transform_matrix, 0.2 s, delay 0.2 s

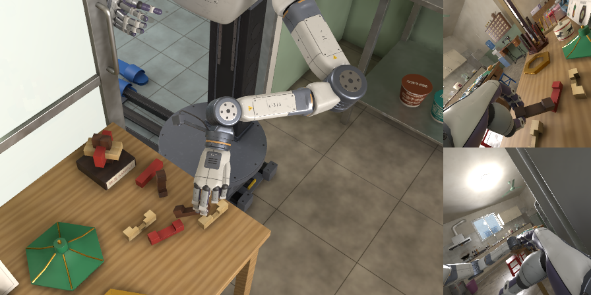R 321 -2 280, -29 94 -15, 86 33 39, 96, tips 15 -12 123, 21 106 124, 4 106 125, -13 107 122, -28 104 102. L 610 389 89, 25 15 -96, -88 -38 -29, 17, tips 14 -30 124, 24 -61 126, 7 -62 125, -10 -43 56, -22 -42 51. Camera 1147 766 1089, -54 -34 -77, -58 82 5
right matrix: -0.415 0.861 -0.293 0.321 0.013 0.328 0.945 -0.002 0.910 0.388 -0.148 0.280; gripper: 0.096; thumb: 0.015 -0.012 0.123; index: 0.021 0.106 0.124; middle: 0.004 0.106 0.125; ring: -0.013 0.107 0.122; little: -0.028 0.104 0.102
left matrix: 0.407 -0.877 0.253 0.610 -0.912 -0.380 0.152 0.389 -0.037 -0.293 -0.955 0.089; gripper: 0.017; thumb: 0.014 -0.030 0.124; index: 0.024 -0.061 0.126; middle: 0.007 -0.062 0.125; ring: -0.010 -0.043 0.056; little: -0.022 -0.042 0.051

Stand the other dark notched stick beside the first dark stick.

right matrix: -0.416 0.861 -0.293 0.321 0.014 0.328 0.945 -0.002 0.909 0.389 -0.148 0.280
left matrix: 0.236 -0.933 0.272 0.611 -0.930 -0.136 0.341 0.363 -0.281 -0.333 -0.900 0.096; gripper: 0.002; thumb: 0.017 -0.045 0.120; index: 0.023 -0.052 0.123; middle: 0.006 -0.056 0.122; ring: -0.011 -0.043 0.056; little: -0.021 -0.041 0.051
